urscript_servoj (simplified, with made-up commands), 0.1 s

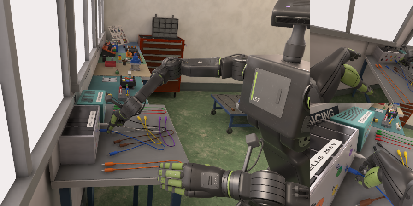R joints 83 42 -109 74 -132 84 -21, 596 -414 37, 44 -12 -89, -26 -97 0, 7, tips 15 31 125, 16 62 125, 6 44 70, -10 41 62, -21 39 57. L joints 31 50 -26 99 101 -43 14, 527 162 191, -2 -85 -53, -96 17 -23, 96, tips 15 12 123, 21 -106 124, 4 -106 125, -13 -107 122, -28 -104 102. Torso joints 455. Base. Camera 833 653 602, -37 -86 -36, -92 38 6
right: servoj([1.4428, 0.7294, -1.8975, 1.2976, -2.2995, 1.4646, -0.3624])
right: rq_move(236)
right: set_thumb([0.015, 0.031, 0.125])
right: set_index([0.016, 0.062, 0.125])
right: set_middle([0.006, 0.044, 0.070])
right: set_ring([-0.010, 0.041, 0.062])
right: set_little([-0.021, 0.039, 0.057])
left: servoj([0.5450, 0.8685, -0.4553, 1.7319, 1.7680, -0.7500, 0.2450])
left: rq_move(0)
left: set_thumb([0.015, 0.012, 0.123])
left: set_index([0.021, -0.106, 0.124])
left: set_middle([0.004, -0.106, 0.125])
left: set_ring([-0.013, -0.107, 0.122])
left: set_little([-0.028, -0.104, 0.102])
set_torso([0.455])
set_base([0.000, 0.000, 0.0000])

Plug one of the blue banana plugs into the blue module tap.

right: servoj([1.4424, 0.7198, -1.8974, 1.2848, -2.2931, 1.4689, -0.3729])
right: rq_move(255)
right: set_thumb([0.015, 0.037, 0.125])
right: set_index([0.016, 0.058, 0.125])
right: set_middle([0.006, 0.044, 0.074])
right: set_ring([-0.010, 0.040, 0.066])
right: set_little([-0.021, 0.039, 0.059])
set_base([0.000, 0.000, 0.0004])
